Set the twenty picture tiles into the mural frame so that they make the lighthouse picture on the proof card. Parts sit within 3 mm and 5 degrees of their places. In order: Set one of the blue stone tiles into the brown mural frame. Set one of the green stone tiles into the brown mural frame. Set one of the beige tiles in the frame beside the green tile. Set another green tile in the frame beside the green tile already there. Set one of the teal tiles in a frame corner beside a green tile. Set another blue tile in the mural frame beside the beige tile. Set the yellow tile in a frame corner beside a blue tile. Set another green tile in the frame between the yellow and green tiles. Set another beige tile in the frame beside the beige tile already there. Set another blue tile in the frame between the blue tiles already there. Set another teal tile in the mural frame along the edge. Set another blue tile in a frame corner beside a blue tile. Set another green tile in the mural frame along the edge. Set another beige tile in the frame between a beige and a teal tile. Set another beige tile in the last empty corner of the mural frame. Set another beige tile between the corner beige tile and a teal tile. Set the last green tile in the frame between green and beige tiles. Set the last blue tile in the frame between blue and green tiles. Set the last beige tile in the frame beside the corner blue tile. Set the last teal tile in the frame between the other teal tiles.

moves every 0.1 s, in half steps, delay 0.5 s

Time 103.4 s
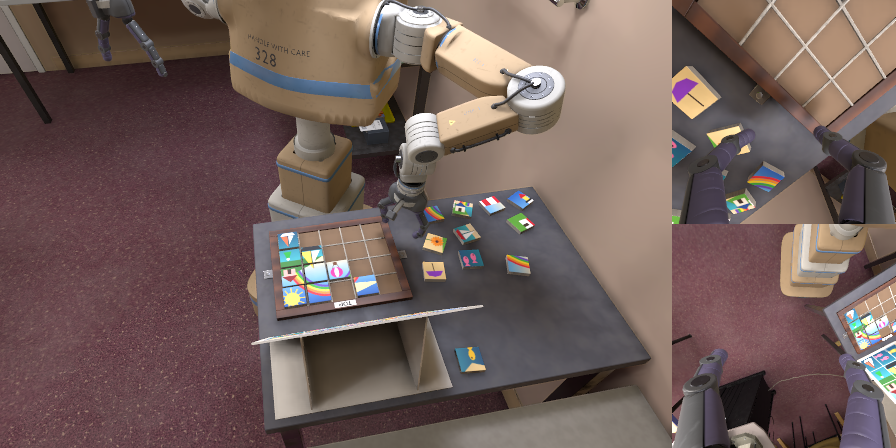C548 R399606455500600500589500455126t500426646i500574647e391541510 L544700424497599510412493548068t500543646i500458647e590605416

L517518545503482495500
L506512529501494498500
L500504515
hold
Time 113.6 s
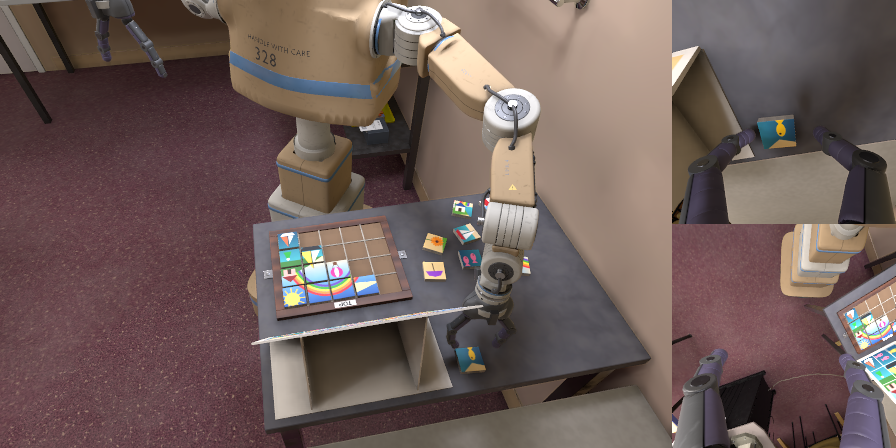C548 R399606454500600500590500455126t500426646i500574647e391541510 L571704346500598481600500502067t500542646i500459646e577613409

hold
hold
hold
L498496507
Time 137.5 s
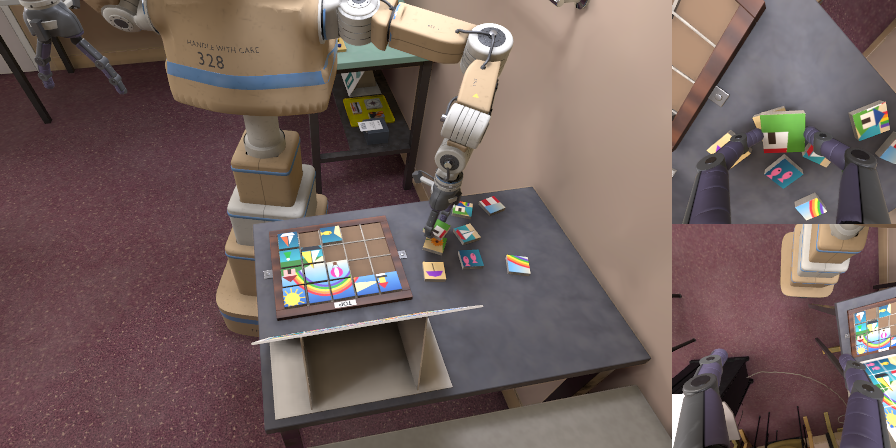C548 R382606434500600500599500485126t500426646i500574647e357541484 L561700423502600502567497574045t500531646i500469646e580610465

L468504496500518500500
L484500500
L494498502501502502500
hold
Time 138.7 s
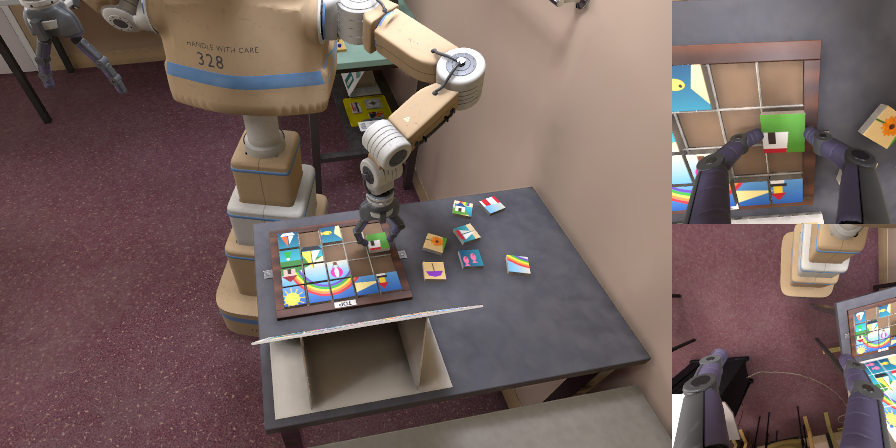C548 R382606434500600500599500485126t500426646i500574647e357541484 L527704416503600501599497516045t500531646i500469646e563610443

hold
hold
L499498502t500494499i500509499
Lt500499500i500501500
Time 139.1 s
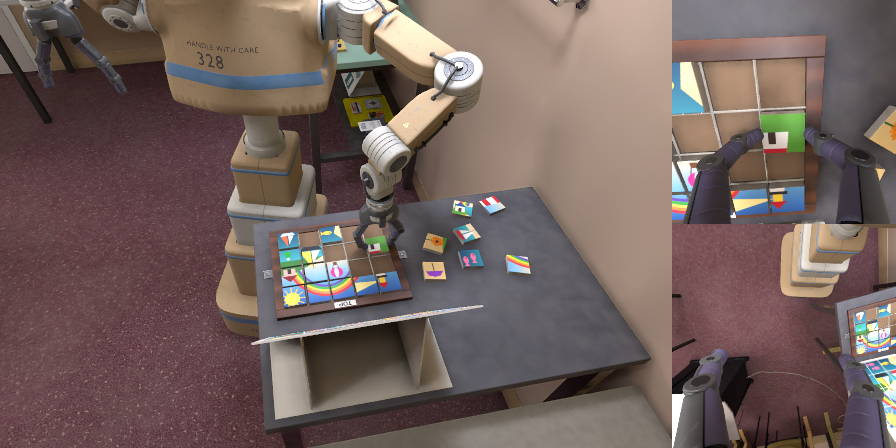C548 R382606434500600500599500485126t500426646i500574647e357541484 L527707416503600501599496516045t500531646i500469646e562612442

L499490502t500502500i500498500
L501482504499498498500t500504500i500496500
L512474505498488499500t500511500i500490500
L529472507498474501500
L551472511498456501500t500507500i500493500
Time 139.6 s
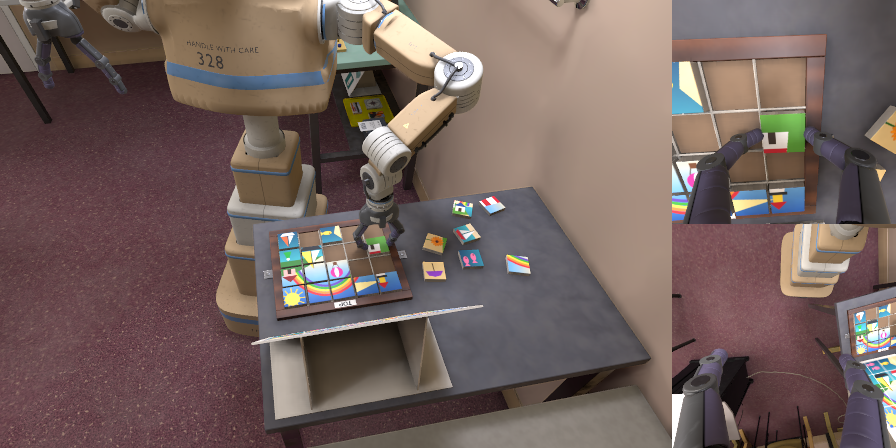C548 R382606434500600500599500485126t500426646i500574647e357541484 L527707416503600501599497516046t500531646i500469646e562612442

L570474514498440501500
L586482518498426501500
L595490520498418501500
L597494519498416501500
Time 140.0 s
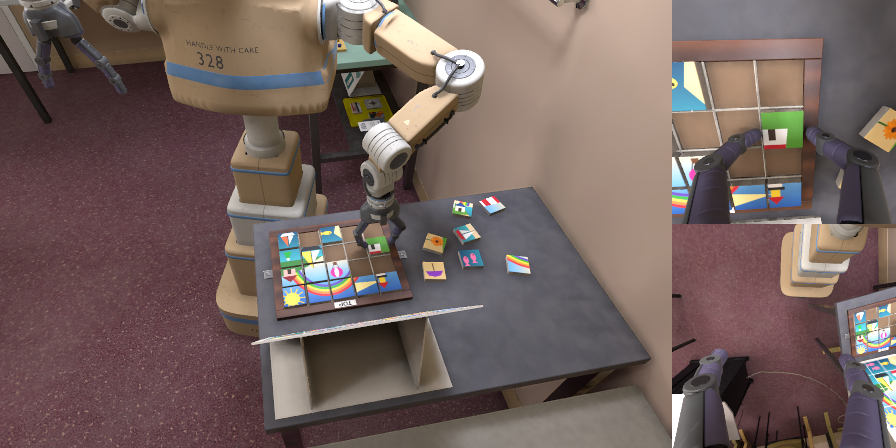C548 R382606434500600500599500485126t500426646i500574647e357541484 L528705416504600500598496520054t500536646i500465646e563611443

L599496520498416501500
L597498519498416501500
L595502520498418501500
L593508520498420501500
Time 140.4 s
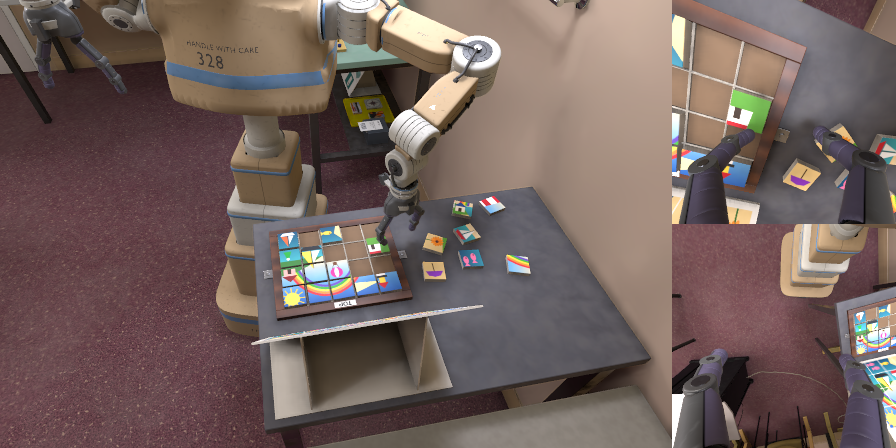C548 R382606434500600500599500485126t500426646i500574647e357541484 L542700419503600500582497558068t500542646i500458646e573608453

L583512516498430501500
L568516512498442501500
L551516511500454500500
L534512509499470498500
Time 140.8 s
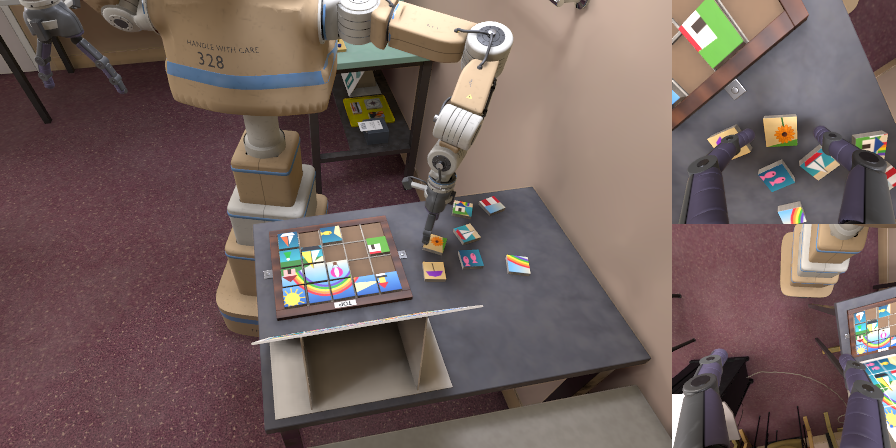C548 R382606434500600500599500485126t500426646i500574647e357541484 L562700423501600501534499594068t500542646i500458646e581607466

L519506507499484498500
L507502504499492498500
hold
L499496502
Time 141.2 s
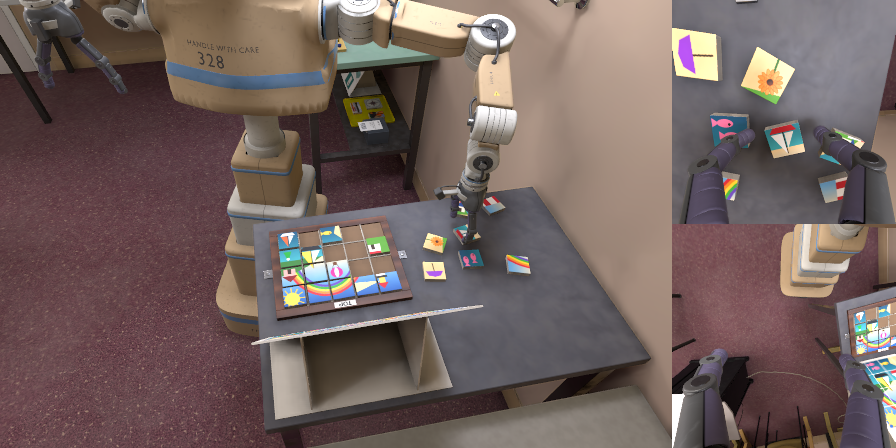C548 R382606434500600500599500485126t500426646i500574647e357541484 L580703426500600500481500598068t500542646i500458646e584607473

hold
L499498502t500494500i500506500
L498514501t500488500i500512500
L501526502t500488500i500512500
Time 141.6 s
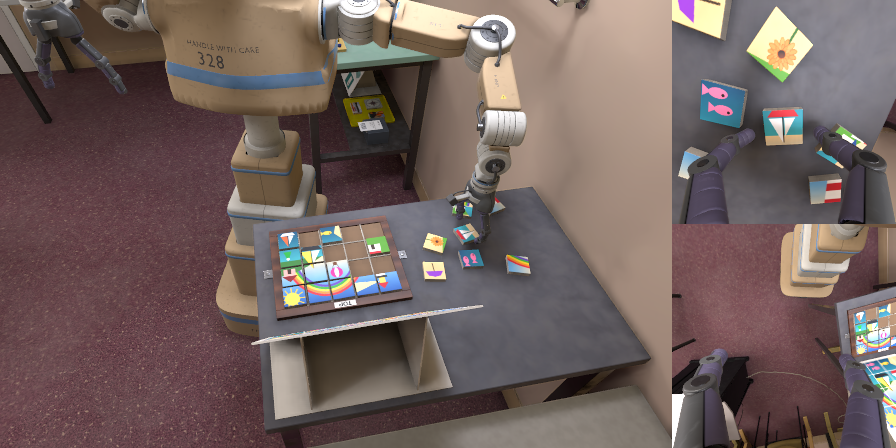C548 R382606434500600500599500485126t500426646i500574647e357541484 L586706427500600501466500594068t500542646i500458646e584608473

L501520502498498501500t500488500i500512500
L499506502t500499500i500501500
L497498503500500500500t500496499i500506499
Lt500492498i500513497
Lt500490497i500517496
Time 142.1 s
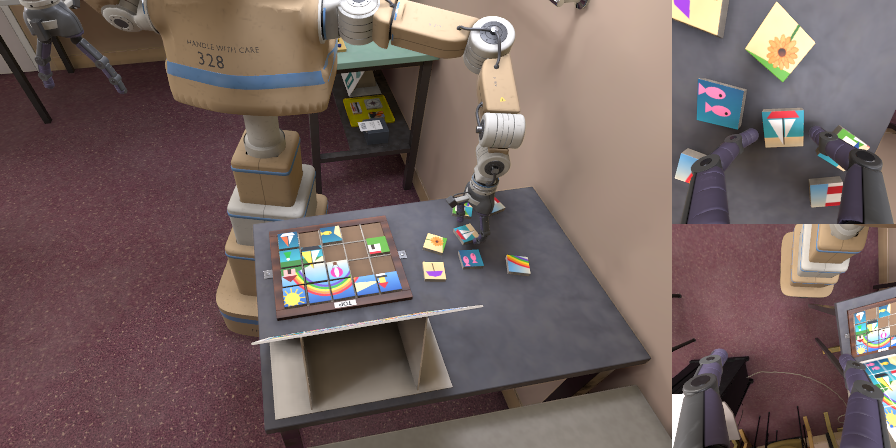C548 R382606434500600500599500485126t500426646i500574647e357541484 L586708427500600500466500594054t500535646i500465647e583608473

L499496502
L499486502t500488497i500517496
L496474501500502500500
L479464498500512500500i500517496
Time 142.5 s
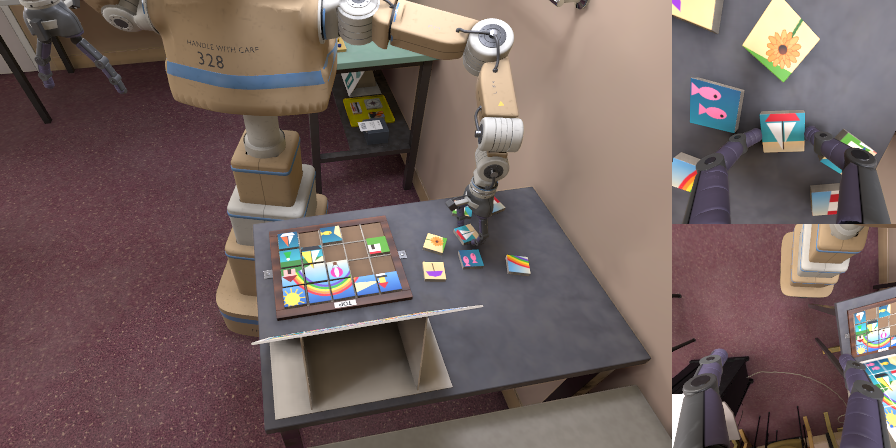C548 R382606434500600500599500485126t500426646i500574647e357541484 L586710427500600500465500594047t500531646i500468647e583609472

L455460494500526500500
L425462490500544500500
L399468486502560501500e488496464
L379480481504574501500e475496440
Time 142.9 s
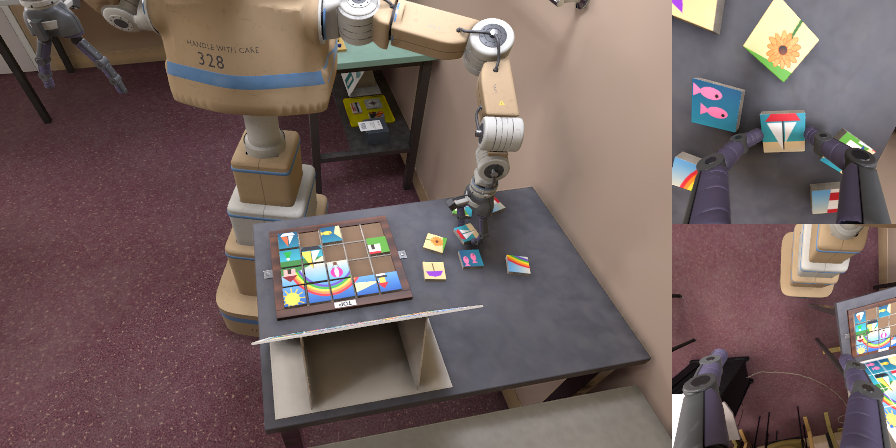C548 R382606434500600500599500485126t500426646i500574647e357541484 L586709427500600500465500594045t500531646i500469646e583609472

L366488479504582499500e463500427
L361494478504584499500
L359496479504584499500
L357498479502584501500e422498403
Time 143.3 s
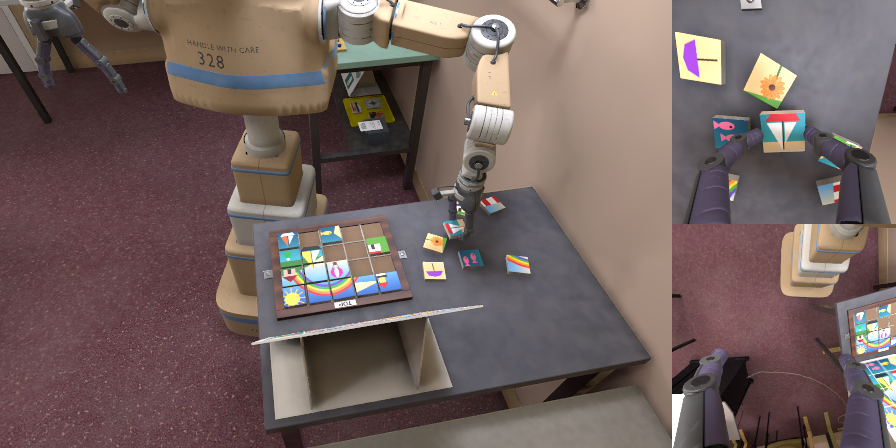C548 R382606434500600500599500485126t500426646i500574647e357541484 L575701425500600500489500599045t500531646i500469646e583607472

L360500480502584499500e408486405
L371500482502578499500e399486414
L381504483502572499500e402496431
L403508487502558499500e413504449
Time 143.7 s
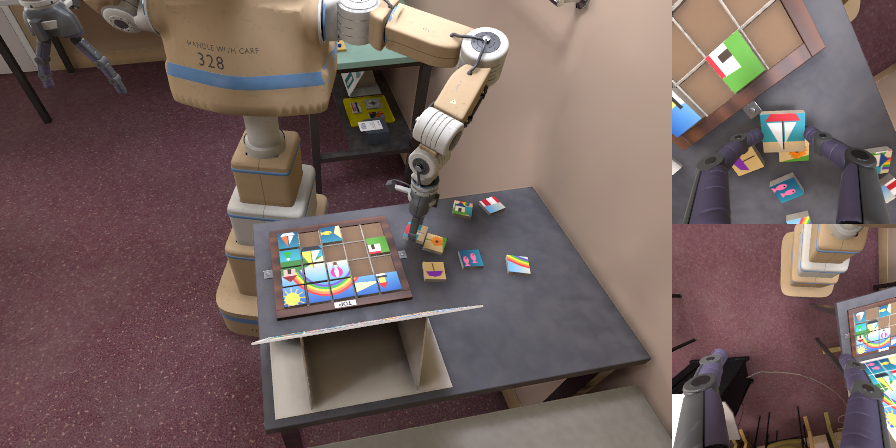C548 R382606434500600500599500485126t500426646i500574647e357541484 L547700420502600503546497589045t500530646i500469646e576607458

L423510490500546500500
L449508495500532500500
L470502498498518501500
hold
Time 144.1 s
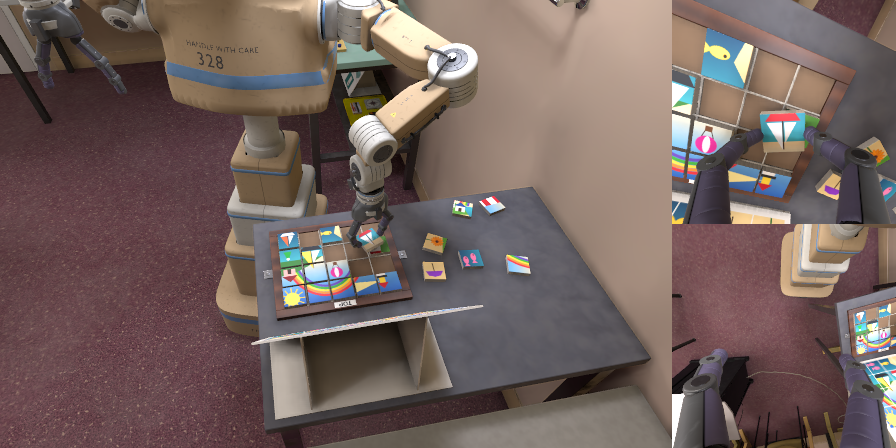C548 R382606434500600500599500485126t500426646i500574647e357541484 L518701415505600503588495547045t500530646i500469646e558606438

hold
hold
hold
hold
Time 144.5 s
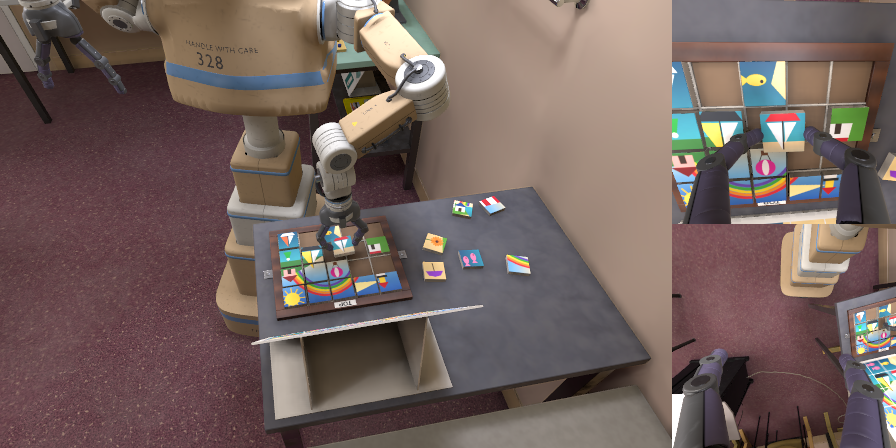C548 R382606434500600500599500485126t500426646i500574647e357541484 L504703413506600502598494518045t500530646i500469646e543607430

L501498502
hold
hold
hold
L500504500
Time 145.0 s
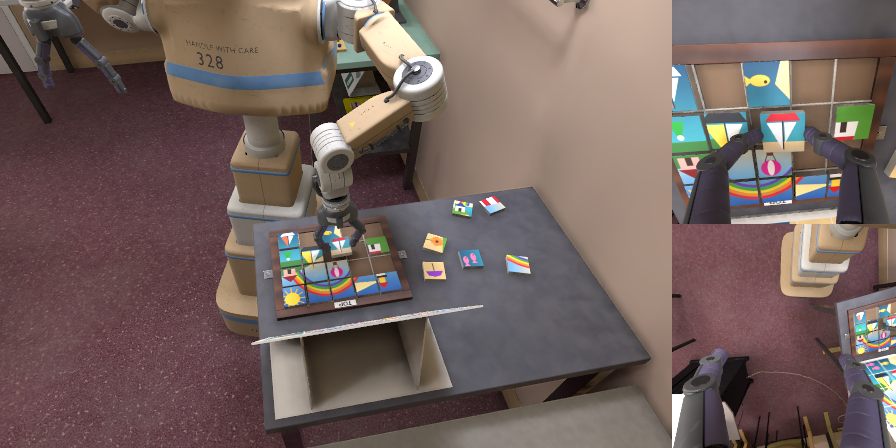C548 R382606434500600500599500485126t500426646i500574647e357541484 L503703412506600501598494516045t500530646i500469646e542607430

L502512499
L502514501
L501510502
L499506502
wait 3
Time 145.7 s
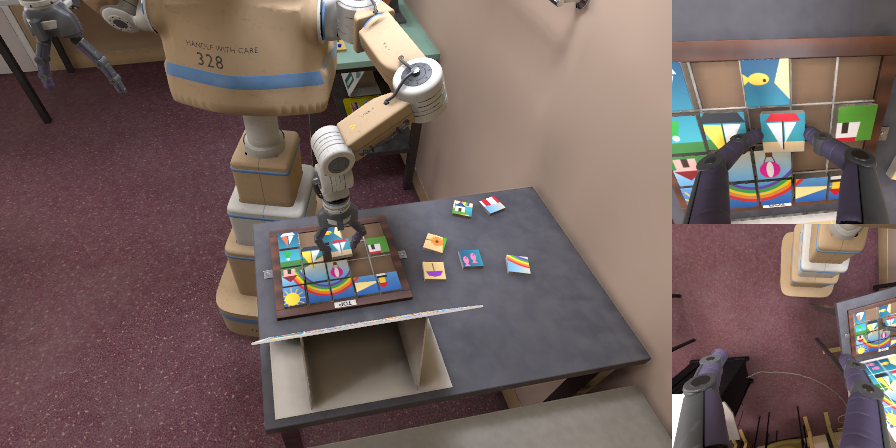C548 R382606434500600500599500485126t500426646i500574647e357541484 L504705412506600501598494517045t500530646i500469646e542608430

hold
Lt500494499i500509499
L499498502501500502500t500501500i500501500
L501498504498500515500t500502500i500498500
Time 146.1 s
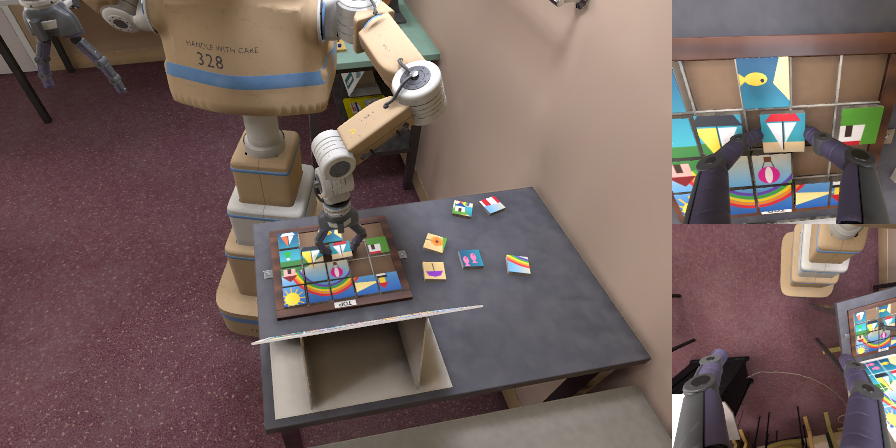C548 R382606434500600500599500485126t500426646i500574647e357541484 L504707412506600501598494517045t500530646i500469646e541609430

L504496505495500528500t500503500i500497500
L505494505495500535500
L502490501495500535500t500502500
L492490500496500524500t500502500
L483494498
L479496498
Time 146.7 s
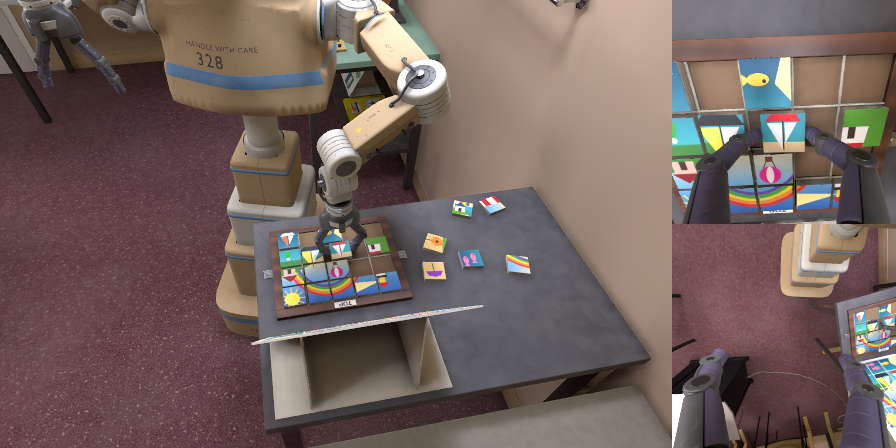C548 R381606434500600500599500485126t500426646i500574647e357541484 L503707412499600500599501517049t500532646i500467647e544610431

L481496499
L488496501
hold
hold
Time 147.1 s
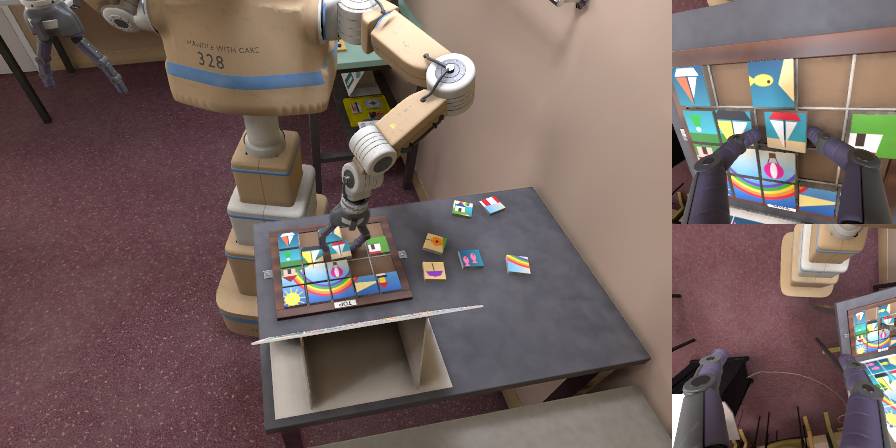C548 R382606434500600500599500485126t500426646i500574647e357541484 L503706412480598497597521516053t500535646i500465646e558611439

L499498502
hold
hold
hold
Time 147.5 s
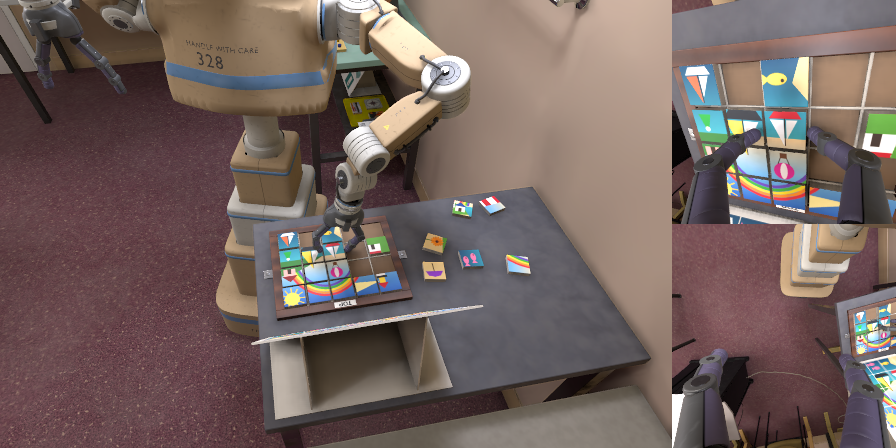C548 R382606434500600500599500485126t500426646i500574647e357541484 L500705412480598497596521516054t500535646i500465646e556611437

L499496502
hold
L497496503
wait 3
L501486502t500507500i500493500
L505478503
L520478505501492498500
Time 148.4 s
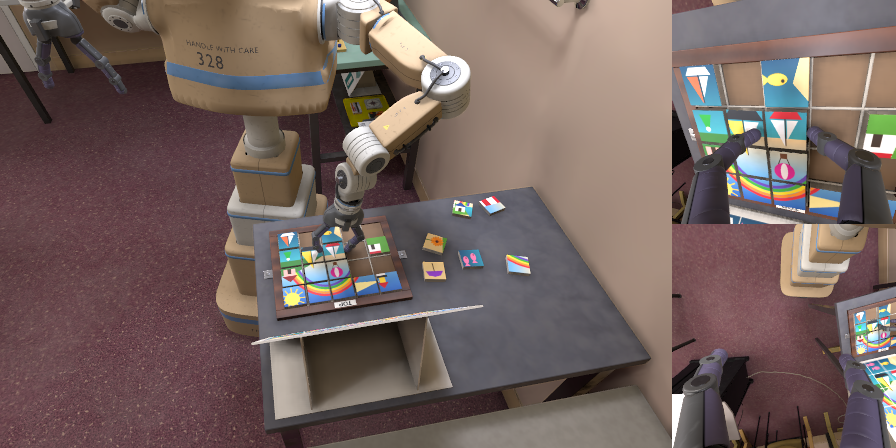C548 R382606434500600500599500485126t500426646i500574647e357541484 L499705412480598497596521516054t500535646i500465646e555611437

L539480508503482497500
L569482508507470494500e536482525
L592484512509458493500e547482537
L610490515510450491500e552488546
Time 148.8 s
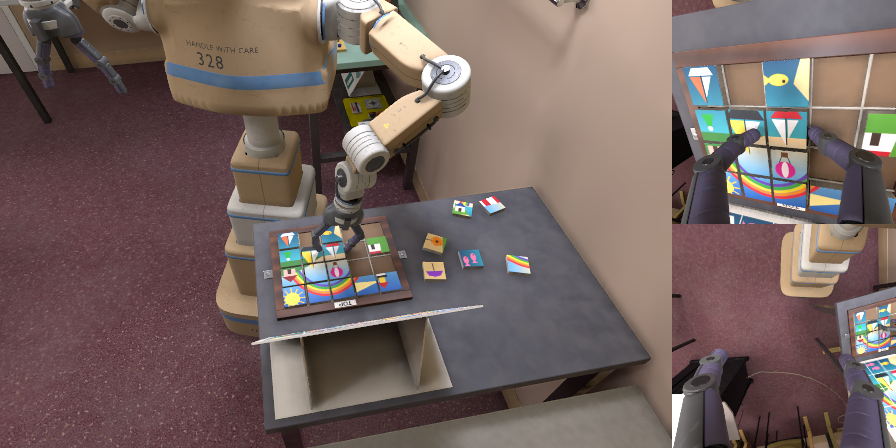C548 R382606434500600500599500485126t500426646i500574647e357541484 L499704412480598497596521516059t500538646i500463647e555611437

L622494514509444489500e552492552
L627496515509442487500
L627500517509442487500
L621506517507444488500
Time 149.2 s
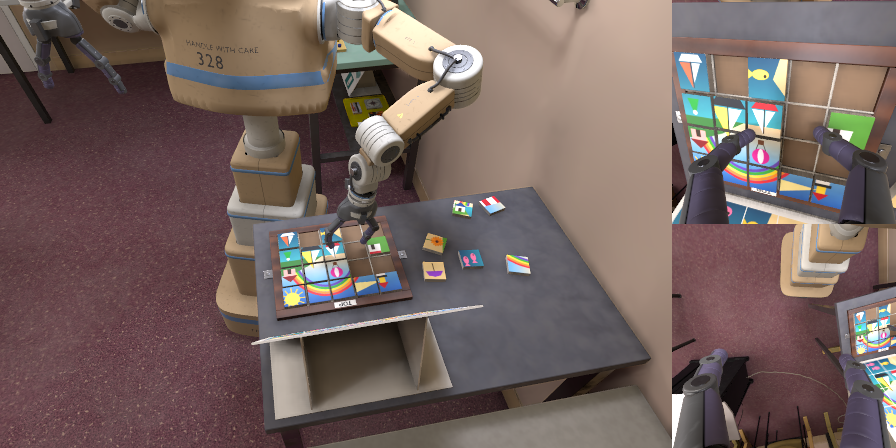C548 R382606434500600500599500485126t500426646i500574647e357541484 L510701413483598497593517532067t500542646i500459646e561608441

L612512515505450488500
L588516511502460491500
L567518509500468492500
L543514507500478494500
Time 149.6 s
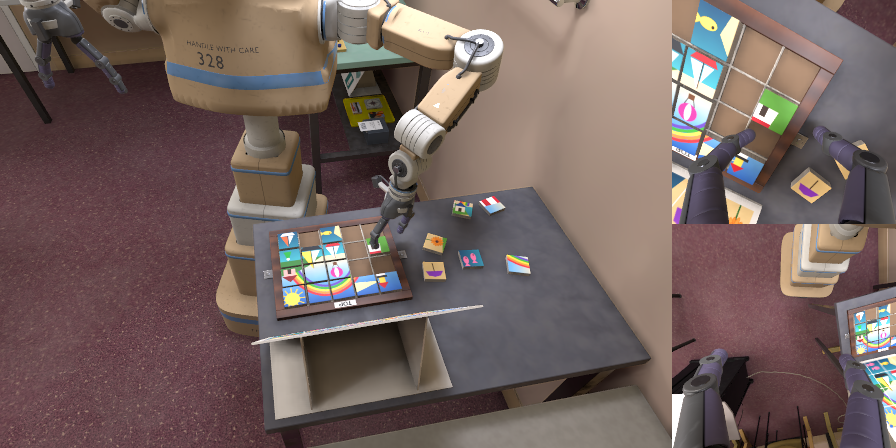C548 R382606434500600500599500485126t500426646i500574647e357541484 L536700416491600498573508567067t500542646i500459646e572606452

L526508505501488496500
L511502503
hold
hold
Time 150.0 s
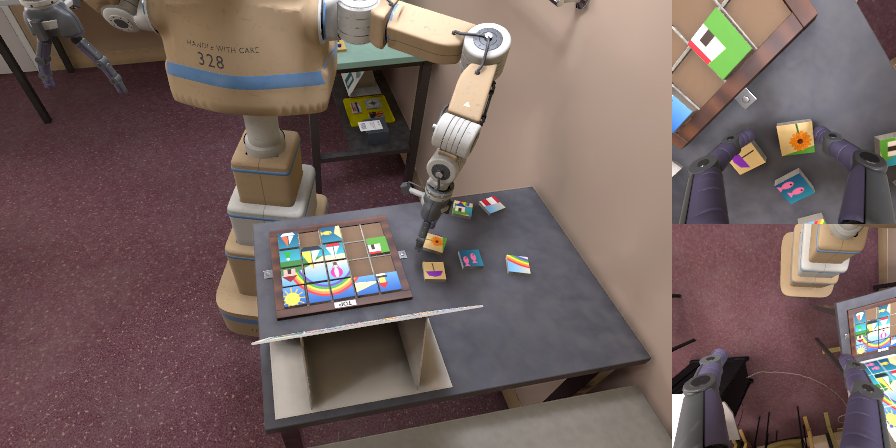C548 R382606434500600500599500485126t500426646i500574647e357541484 L558703419497600500547501588067t500542646i500459646e578607461

hold
L501514502500498500500t500488500i500512500
L503528503
L502522501500498500500t500488500i500512500
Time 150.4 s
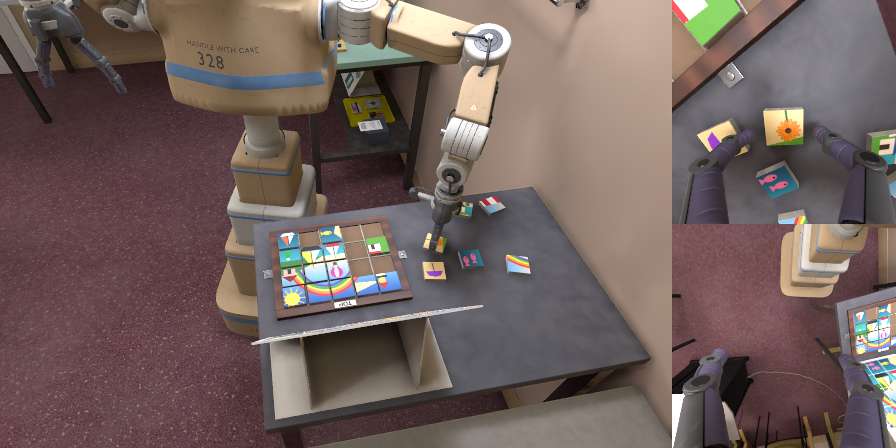C548 R382606434500600500599500485126t500426646i500574647e357541484 L564706419500600500539500592067t500542646i500459646e579607462

Lt500489500i500511500
Lt500498499i500504499
Lt500494498i500511497
Lt500491497i500517495
L499494502i500516496
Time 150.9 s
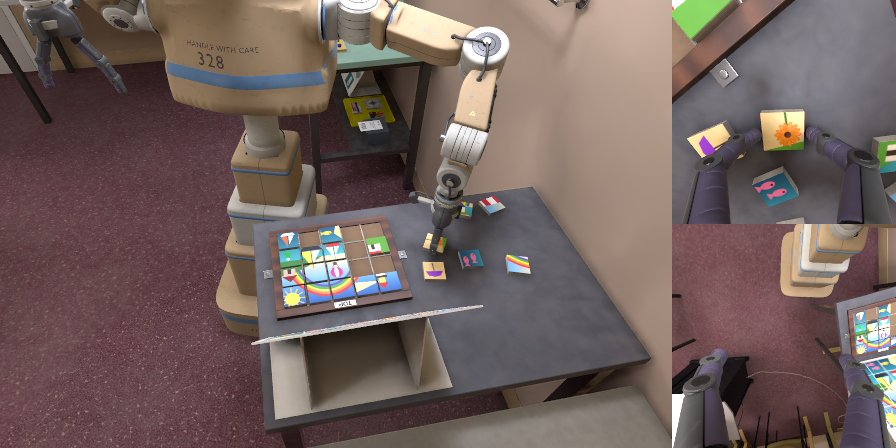C548 R382606434500600500599500485126t500426646i500574647e357541484 L564710419500600501538499592049t500533646i500467647e578609461

L497484505t500488498i500517496
L495474504498502499500
L483468507499510498500
L468464511502522499500
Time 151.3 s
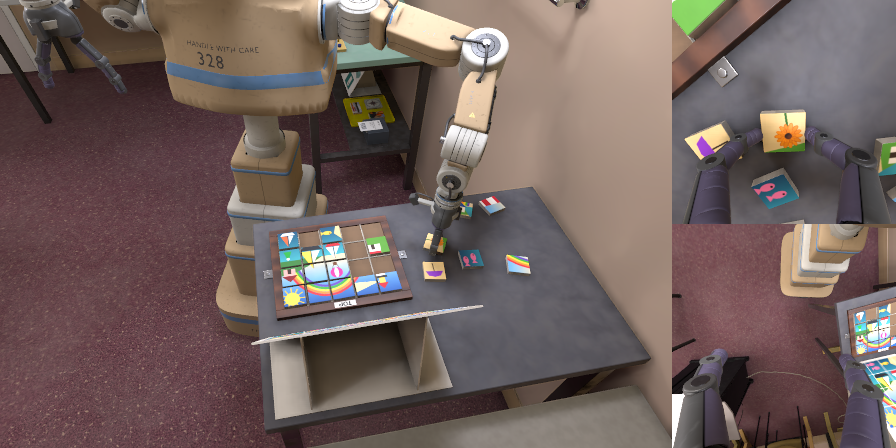C548 R382606434500600500599500485126t500426646i500574647e357541484 L564710419500600501538500592046t500532646i500469646e578609461

L444464515502540499500e495484489
L423470521502554499500
L407480525502566499500
L400490529502572499500
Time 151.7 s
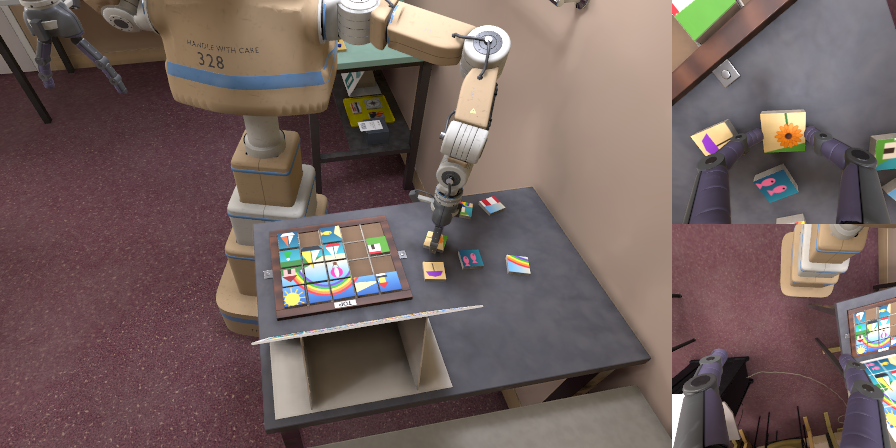C548 R382606434500600500599500485126t500426646i500574647e357541484 L564707419500600500539500592045t500531646i500469646e579608462

L402500529501570498500
L410506527501566498500
L423510523502554499500e457506450
L441510518502542499500e462506459
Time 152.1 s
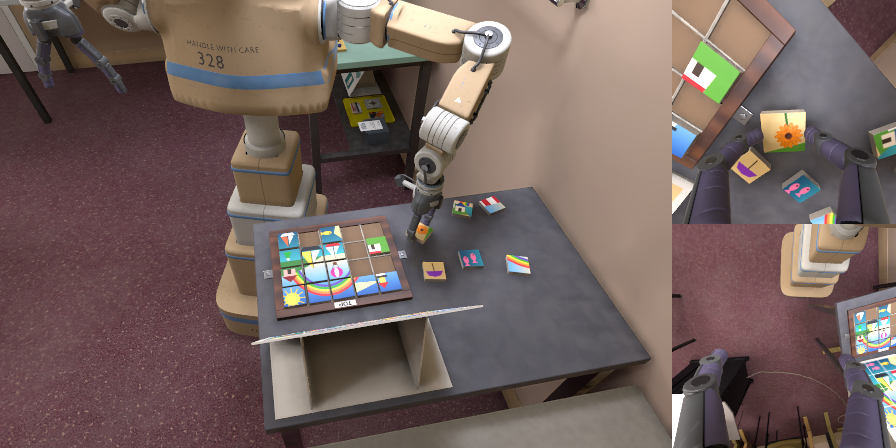C548 R382606434500600500599500485126t500426646i500574647e357541484 L551701423501600501566499575045t500531646i500469646e578606461

L462506513500528500500e472504473
L476502511500516500500
L489498505
hold
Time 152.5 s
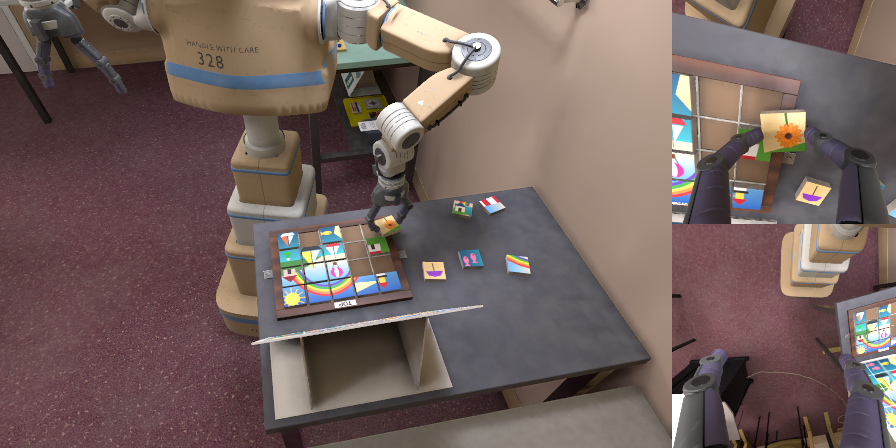C548 R382606434500600500599500485126t500426646i500574647e357541484 L532702428503600501594497534045t500531646i500469646e571607451

L499496502500500500500
hold
L499498502
L500506500
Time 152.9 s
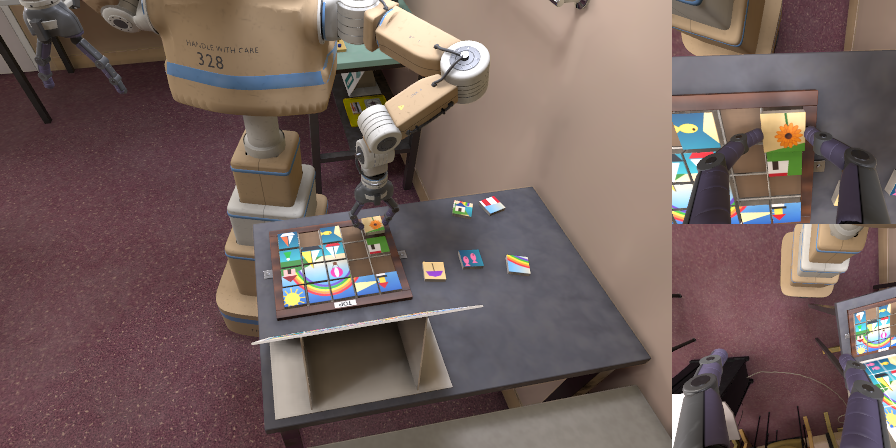C548 R382606434500600500599500485126t500426646i500574647e357541484 L524704430504600500599496517045t500531646i500469646e565608445

L499514498
L500514500
L499510502
L499504502
L499500502
L499498502
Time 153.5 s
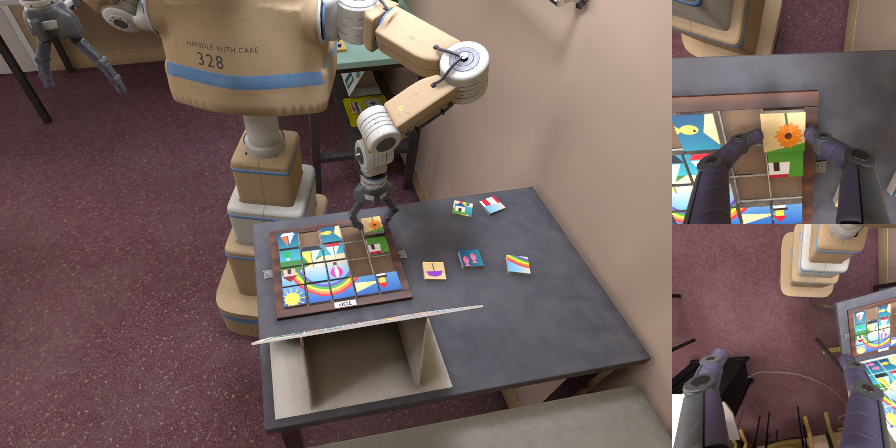C548 R382606434500600500599500485126t500426646i500574647e357541484 L524704430504600501599496517045t500531646i500469646e565608444

hold
hold
L499498502t500494499i500508499
Lt500499500i500501500
